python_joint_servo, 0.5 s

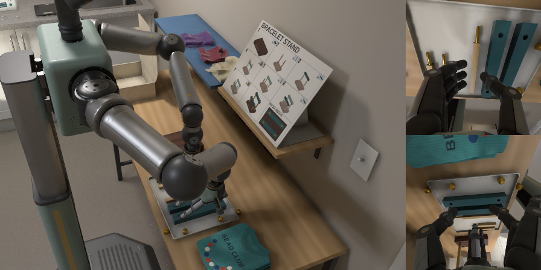R joints 90 75 -120 120 -53 -3 -49, 374 -309 116, 0 27 -96, -100 1 1, 60, tips 0 -40 145, 23 102 130, 0 38 146, -23 103 129. L joints 87 -19 -120 81 -61 1 -79, 378 -152 79, 0 0 -100, -1 -100 0, 25, tips 0 22 145, 23 -20 147, 0 -20 147, -23 -20 147. Torso joints 846. Base. Camera -17 -1105 1113, 33 72 -61, 92 -39 3
right.servo_j([1.575, 1.302, -2.098, 2.098, -0.923, -0.047, -0.852])
right.gripper.move(0.060)
right.move_thumb(0.000, -0.040, 0.145)
right.move_index(0.023, 0.102, 0.130)
right.move_middle(0.000, 0.038, 0.146)
right.move_ring(-0.023, 0.103, 0.129)
left.servo_j([1.513, -0.329, -2.095, 1.419, -1.060, 0.018, -1.380])
left.gripper.move(0.025)
left.move_thumb(0.000, 0.022, 0.145)
left.move_index(0.023, -0.020, 0.147)
left.move_middle(0.000, -0.020, 0.147)
left.move_ring(-0.023, -0.020, 0.147)
torso.move(0.846)
base.move(0.000, 0.000, 0.000)

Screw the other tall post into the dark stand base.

right.servo_j([1.573, 1.301, -2.099, 2.097, -0.922, -0.047, -0.853])
right.gripper.move(0.061)
right.move_index(0.023, 0.103, 0.129)
left.servo_j([1.479, -0.319, -2.074, 1.401, -1.087, -0.010, -1.404])
left.move_index(0.023, -0.021, 0.147)
